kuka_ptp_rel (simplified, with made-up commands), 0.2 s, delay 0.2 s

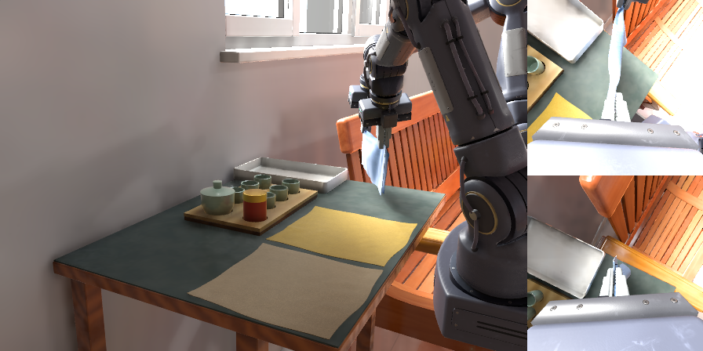R joints -11 12 -11 101 -40 62 75, 459 -335 164, 18 -30 -94, -86 -51 0, 3. L joints -38 34 16 97 -14 41 2, 362 -172 163, 11 -45 -88, -85 -51 16, 2. Torso joints 383. Base. Camera 31 1024 411, 47 -84 -27, -87 -49 0

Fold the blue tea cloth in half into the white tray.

R: PTP_REL {A1 0.87, A2 1.26, A3 0.54, A4 -1.62, A5 0.54, A6 -1.40, A7 -4.68}
R: GRIP(5.2)
L: PTP_REL {A1 -1.89, A2 0.98, A3 -1.71, A4 -0.89, A5 0.15, A6 -1.48, A7 4.68}
L: GRIP(1.0)
